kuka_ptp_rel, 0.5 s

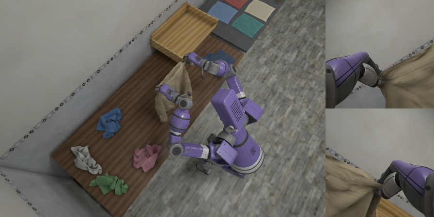R joints 137 35 -52 100 -140 87 -133, 624 -139 478, 67 0 -75, 75 1 67, 0, tips 13 35 124, 21 48 125, 5 48 125, -12 47 122. L joints 142 40 -61 101 45 -84 52, 622 148 477, 67 0 -74, -74 -1 -67, 0, tips 16 -38 125, 22 -50 126, 4 -48 126, -12 -47 122. Torso joints 314. Base. Camera 235 647 1583, 24 -33 -91, -79 -61 2

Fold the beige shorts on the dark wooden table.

; hold
